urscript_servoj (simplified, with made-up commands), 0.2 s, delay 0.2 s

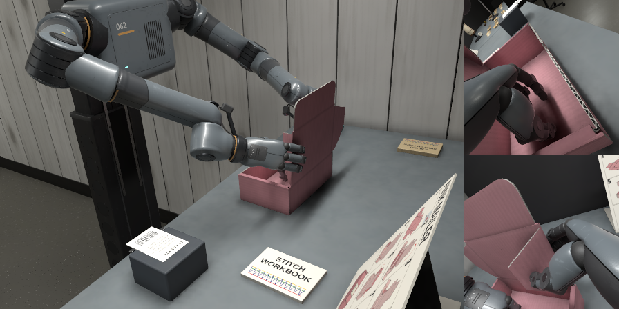R joints 75 59 -100 103 136 15 26, 613 -28 166, 3 89 -46, 100 -4 1, 33, tips 17 25 122, 26 74 124, 6 75 124, -15 76 121. L joints 35 40 -46 87 83 -64 -58, 541 112 18, -1 1 -100, 0 100 1, 26, tips 16 -15 123, 26 -72 123, 6 -44 73, -13 -41 65. Torso joints 694. Base. Camera 1089 -874 627, -55 72 -43, 81 58 -8
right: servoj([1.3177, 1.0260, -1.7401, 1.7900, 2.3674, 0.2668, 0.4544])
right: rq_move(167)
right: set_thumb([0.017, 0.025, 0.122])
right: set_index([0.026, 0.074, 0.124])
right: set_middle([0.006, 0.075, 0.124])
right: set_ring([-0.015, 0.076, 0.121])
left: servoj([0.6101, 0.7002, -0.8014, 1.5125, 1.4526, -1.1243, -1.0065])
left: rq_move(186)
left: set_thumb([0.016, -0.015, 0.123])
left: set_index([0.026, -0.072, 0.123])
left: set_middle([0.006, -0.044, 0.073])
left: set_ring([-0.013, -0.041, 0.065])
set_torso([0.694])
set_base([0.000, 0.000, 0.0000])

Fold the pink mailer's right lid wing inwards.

right: servoj([1.3392, 0.9812, -1.7492, 1.7470, 2.3947, 0.2632, 0.4530])
right: rq_move(198)
right: set_thumb([0.017, 0.029, 0.122])
right: set_index([0.026, 0.067, 0.124])
right: set_middle([0.006, 0.070, 0.124])
right: set_ring([-0.014, 0.068, 0.121])
left: servoj([0.6003, 0.6833, -0.8053, 1.4717, 1.4649, -1.1116, -1.0448])
left: rq_move(183)
left: set_thumb([0.017, -0.017, 0.123])
left: set_index([0.026, -0.076, 0.125])
set_torso([0.693])
set_base([0.000, 0.000, -0.0002])
